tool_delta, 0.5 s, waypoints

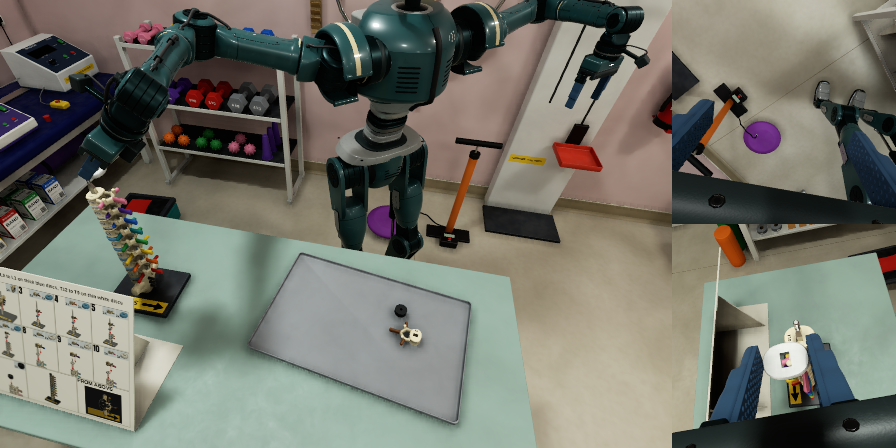R -437 412 560, -70 71 8, 12 1 99, 37. L 731 474 1015, 0 100 -1, -87 0 -49, 110. Base. Camera 840, 2 70 71, 100 -2 0

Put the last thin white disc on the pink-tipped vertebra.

R510510499494501504495 L500500501500499500500 B500500500
